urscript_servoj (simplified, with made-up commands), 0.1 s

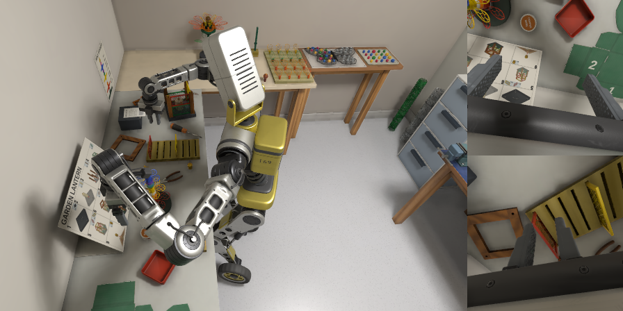R joints 88 36 -87 87 88 -92 -40, 499 -167 955, 0 0 -100, -100 -3 0, 28. L joints 143 79 -113 107 -71 115 -130, 335 396 1139, 0 0 -100, -33 94 0, 110. Torso joints 409. Base. Camera -47 785 1925, 9 -65 -76, -98 -20 5
right: servoj([1.5349, 0.6199, -1.5132, 1.5140, 1.5434, -1.6084, -0.7035])
right: rq_move(191)
left: servoj([2.5007, 1.3714, -1.9687, 1.8643, -1.2399, 2.0053, -2.2714])
left: rq_move(0)
set_torso([0.409])
set_base([0.000, 0.000, 0.0000])

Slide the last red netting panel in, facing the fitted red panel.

right: servoj([1.5056, 0.5164, -1.5204, 1.4374, 1.5199, -1.5810, -0.8346])
set_base([0.000, 0.000, -0.0005])
